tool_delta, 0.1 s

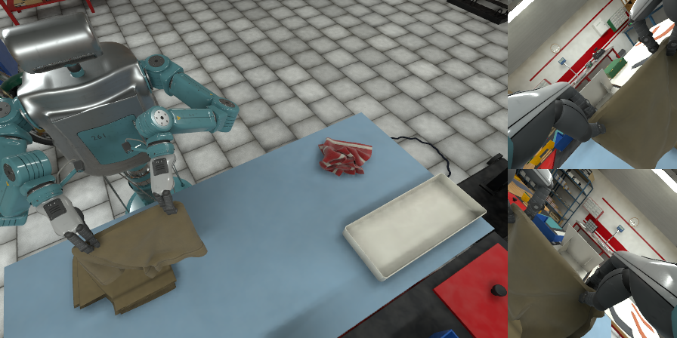R -397 624 243, 21 94 -27, 58 -34 -74, 5, tips 17 29 125, 22 48 125, 6 48 127. L -227 624 336, 9 94 -33, -26 34 90, 5, tips 17 -29 125, 22 -49 125, 7 -48 126. Base. Camera 956, -2 81 59, 100 2 0

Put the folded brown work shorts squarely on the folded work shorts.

R500500500500500500495t502534487i496480490m499488493 L499500500500500500495t501469488i497520490m498511493 B501448500
